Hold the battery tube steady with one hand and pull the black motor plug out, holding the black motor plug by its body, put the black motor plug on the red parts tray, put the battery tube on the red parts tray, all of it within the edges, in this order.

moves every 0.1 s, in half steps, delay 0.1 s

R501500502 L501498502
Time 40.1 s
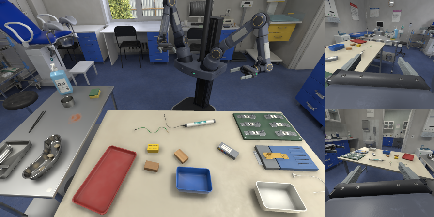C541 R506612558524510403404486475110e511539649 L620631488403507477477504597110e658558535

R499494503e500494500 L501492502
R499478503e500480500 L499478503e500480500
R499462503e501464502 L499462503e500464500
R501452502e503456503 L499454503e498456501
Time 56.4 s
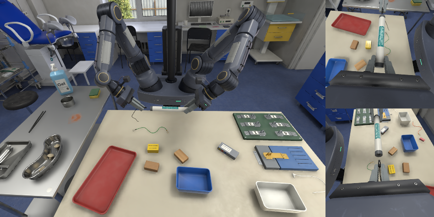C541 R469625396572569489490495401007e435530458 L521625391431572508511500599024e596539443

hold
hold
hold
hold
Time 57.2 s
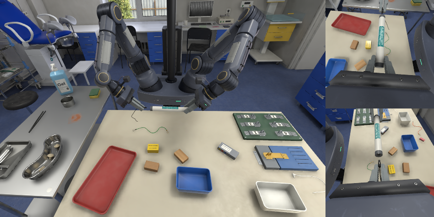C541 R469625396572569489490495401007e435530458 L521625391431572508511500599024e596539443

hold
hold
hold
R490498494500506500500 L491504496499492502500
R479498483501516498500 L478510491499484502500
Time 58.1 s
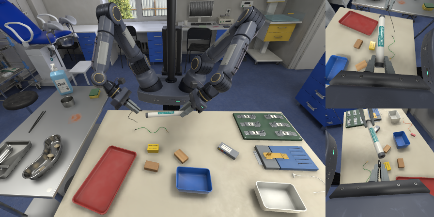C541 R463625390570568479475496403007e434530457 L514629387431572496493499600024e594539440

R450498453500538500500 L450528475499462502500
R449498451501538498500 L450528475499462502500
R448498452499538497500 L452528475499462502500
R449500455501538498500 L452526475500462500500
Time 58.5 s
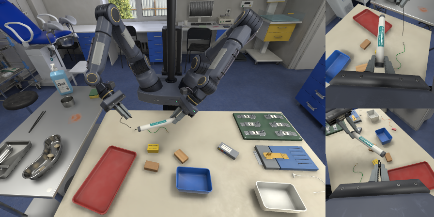C541 R452625379562568461450497414007e433531457 L504635382434572477466500594024e587541433

R449500455500538500500 L452526475500462500500
R448498452500538500500 L452526475499464502500
R450498453500536500500 L454526474499464502500e417506470
R449498455501538498500 L454526474497462501500e404506475
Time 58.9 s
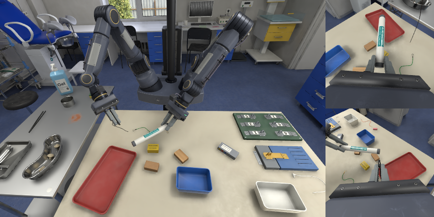C541 R443625370552568447430497428007e432532455 L495641377442572462445499583024e574542425

R447498456501538498500 L451524477497462501500e405510478
R449498457500538500500 L455526479500462500500e409518479
R449498455500536500500 L454526476500462500500e407522483
R451498458500536500500 L455526477498464499500
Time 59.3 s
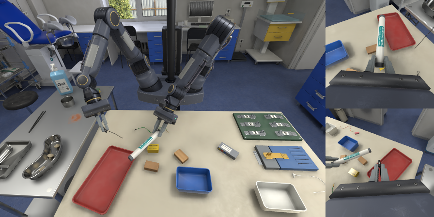C541 R430625359534568435412499453007e433533452 L484648371457572446421499562024e554543421

R451498458500536500500 L457524478497466501500
R455498462500534500500 L460522481499468502500
R465498470500526500500e517510475 L469518485499474502500
R477496482500518500500 L480512492497482501500
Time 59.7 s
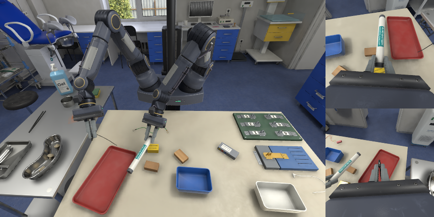C541 R419625350517568429403500477007e435535447 L474654366472572437408499539024e536549419

R490496492 L491504496
hold
L501496503
hold
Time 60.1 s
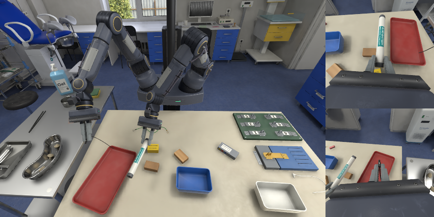C541 R416625347511568428401500485007e437536444 L471656364478572434405499532024e530552419

hold
hold
L502496501
R504498502 L504496502
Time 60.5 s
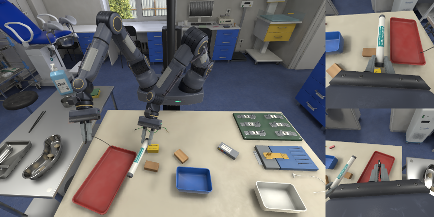C541 R416625347511568428401500485007e437536445 L471656364477572434405499532024e530551419

hold
hold
hold
hold
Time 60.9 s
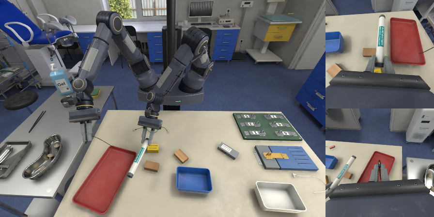C541 R416625347511568428401500485007e437536444 L472656364477572434405499532024e531551419

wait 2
R502516501500502500500
R499540497
R499566493
R495580485
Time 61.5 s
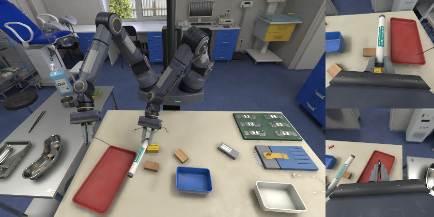C541 R416629347511568428401500485007e436538442 L472655364477572434405499532024e531551419

R496580464504500502500
R496574442510500502500
R500570428514500502500
R500570428514500502500
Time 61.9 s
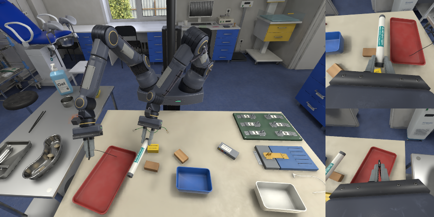C541 R415644341511570429401500485007e433549430 L472655364477572434405499532024e531551419

R498572432514500504500
R498574438514502504500
R500580444514502504500
R500578452512500503500
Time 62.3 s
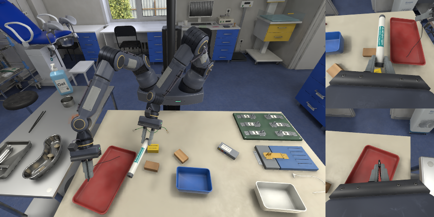C541 R414662324510578439401501485007e440568414 L472656364477572434405499532024e531551419

R500564468507500503500
R500548480506500502500
R499534491
R501526498
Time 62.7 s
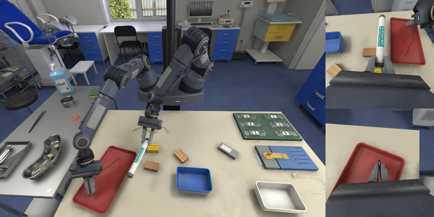C541 R413677316508583444401500485007e442586407 L472656364477572434405499532024e531551419

R502510501
R502502501
hold
R501498503
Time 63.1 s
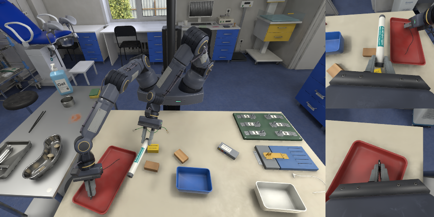C541 R413680316508583444401500485007e441590406 L472655364477572434405499532024e531551419

R501498503500500500514
hold
hold
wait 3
R501494503
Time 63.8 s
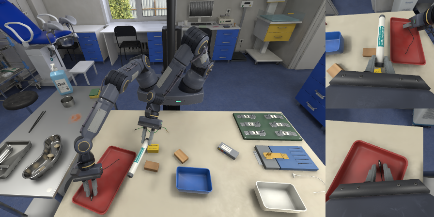C541 R413680316508583445401500485021e441590406 L472656364477572434405499532024e531551419

R500480504498500499500e506492500
R500458506496500500503 L498498499
R493434512494500500500 L483502493
R481422520492500499515 L464508487
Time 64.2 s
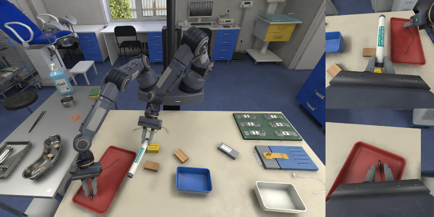C541 R413677316508582443401500485024e442587407 L471656364477572434405499532024e530551419

R455426531492500499500 L438514476498500499500
R435442536492500499515 L422518469
R418450540490500498500 L409522464
R416454541490500498515 L404526464
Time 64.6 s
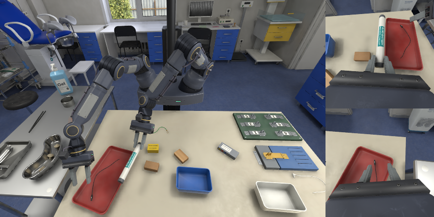C541 R406664320509579439401500485046e437574412 L462658360478572434405500532024e522558417

R418456541492500499500 L418540468
R422458541492500499513e455488525 L433554474497500501500
R423458539492500499500 L461564484
R429462535492500499505 L486562496
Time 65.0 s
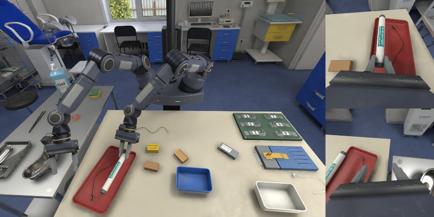C541 R386653330510574433401500486080e425568419 L442668352478572434405501532024e510575415

R448470526494500500500 L502546501
R466478518496500500500 L504530502
R485488509 L502512501
L502502501
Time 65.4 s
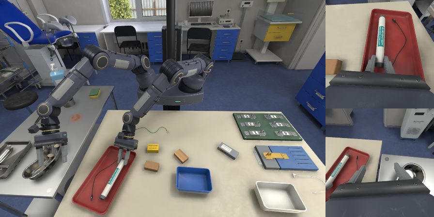C541 R374647335510571430401500485085e418567424 L440679352478572434405500532024e506584414

R501498503
hold
L504500502500500500511
hold
hold
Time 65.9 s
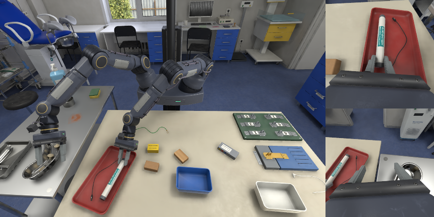C541 R373647336510571430401500486085e418567424 L440679351478572434405500532024e506584414

hold
L501498503
hold
L501494503
L503478503e500484506
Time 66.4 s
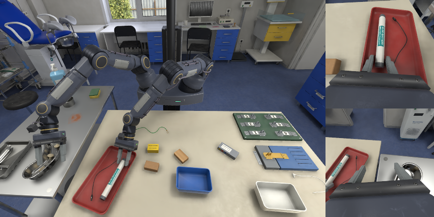C541 R373647336510571430401500486085e418567424 L440680351478572434405500532035e506584414

L506456507500500500506
L516430513
L531416519500500500525
L555416525
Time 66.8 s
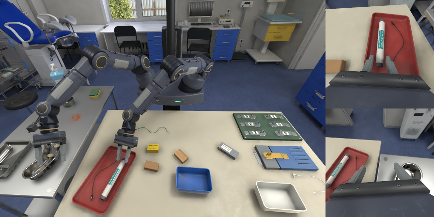C541 R373647336510571430401500485085e418567424 L441672353478572434405500532035e508577415

L575426529499498502528
L584438528
L578446526500500500511
L562460522
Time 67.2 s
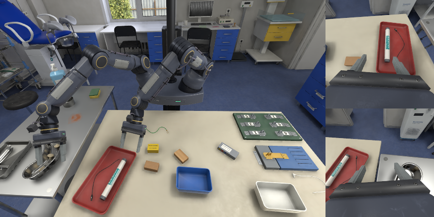C541 R374647336510571430401500485085e418567424 L454656358478571433405499531077e519559419

L543472516
L522486509
hold
L504500502
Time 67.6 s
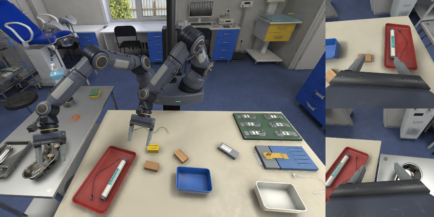C541 R373647336510571430401500485085e418567424 L463649361477571433405500532085e527551421

hold
hold
hold
hold
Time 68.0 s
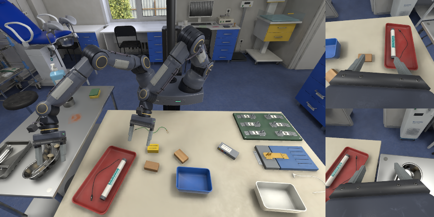C541 R373647336510571430401500486085e418567424 L464650361478571434405500532085e527551421

hold
hold
hold
hold
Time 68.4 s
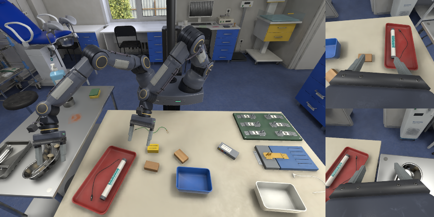C541 R373647336510571430401500486085e418567424 L464650361478571434405500532085e527551421

done
